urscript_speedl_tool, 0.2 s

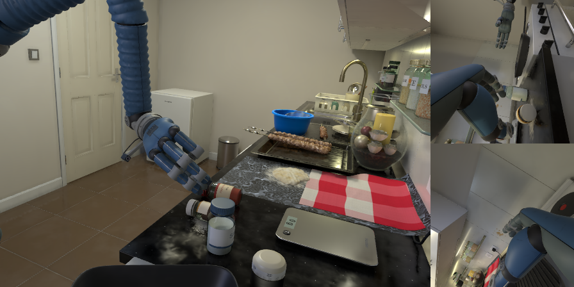R -132 186 203, 49 -7 87, 87 -2 -49, 154, tips 26 -17 196, 37 167 199, 7 168 200, -22 168 194. L -16 314 706, 80 53 -27, 3 42 91, 78, tips 27 -23 198, 41 -127 199, 11 -127 199, -18 -64 106. Camera 401, 2 28 96, 100 -8 0

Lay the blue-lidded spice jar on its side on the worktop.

speedl(in_tool([0.000, 0.000, 0.000, 0.00, 0.00, 0.00]), a=5) # right
rq_move(0) # right
set_thumb([0.000, 0.000, 0.000]) # right
set_index([0.000, 0.000, 0.000]) # right
set_middle([0.000, 0.000, 0.000]) # right
set_ring([0.000, 0.000, 0.000]) # right
speedl(in_tool([-0.035, -0.047, -0.011, -0.29, 0.21, -0.61]), a=5) # left
rq_move(125) # left
set_thumb([0.000, 0.000, 0.000]) # left
set_index([0.000, 0.000, 0.000]) # left
set_middle([0.000, 0.000, 0.000]) # left
set_ring([0.000, 0.000, 0.000]) # left
